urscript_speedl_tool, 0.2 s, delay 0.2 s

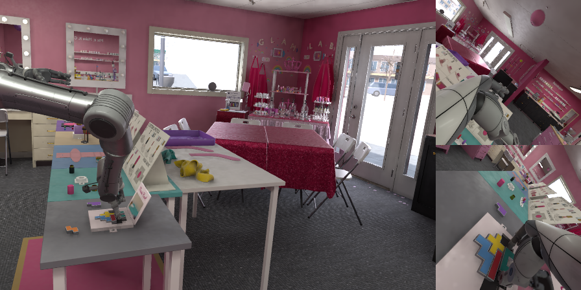R -338 545 1223, 23 97 10, -33 -2 94, 33, tips 13 14 134, 16 79 135, 7 48 70, -11 46 62. L -700 80 1541, 87 17 -47, -49 9 -87, 104, tips 9 10 133, 25 -112 135, 7 -113 135, -11 -113 131. Base. Camera 1371, 2 21 98, 100 -7 0

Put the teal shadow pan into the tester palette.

speedl(in_tool([-0.001, 0.002, 0.003, 0.00, 0.00, 0.00]), a=5) # right
rq_move(211) # right
set_thumb([0.000, 0.000, 0.000]) # right
set_index([0.000, 0.000, 0.000]) # right
set_middle([0.000, 0.000, 0.000]) # right
set_ring([0.000, 0.000, 0.000]) # right
speedl(in_tool([0.000, 0.000, 0.000, 0.00, 0.00, 0.00]), a=5) # left
rq_move(0) # left
set_thumb([0.000, 0.000, 0.000]) # left
set_index([0.000, 0.000, 0.000]) # left
set_middle([0.000, 0.000, 0.000]) # left
set_ring([0.000, 0.000, 0.000]) # left
set_base([0.000, 0.000, 0.00])
